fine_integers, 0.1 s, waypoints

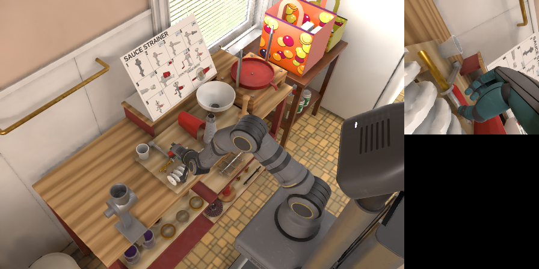R 589 27 61, 34 -32 -88, 93 0 36, 21, tips 12 23 105, 18 56 106, 3 56 105. Base. Camera -33 582 1220, 42 -47 -78, -74 -67 1
58944,2652,6123,19338,18212,372,2066,1217,2271,10463,1775,5612,10559,350,5581,10496,0,0,0

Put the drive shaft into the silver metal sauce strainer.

59711,1821,3975,19294,18279,395,2049,1224,2249,10466,1771,5599,10482,352,5598,10503,-4,-69,-1
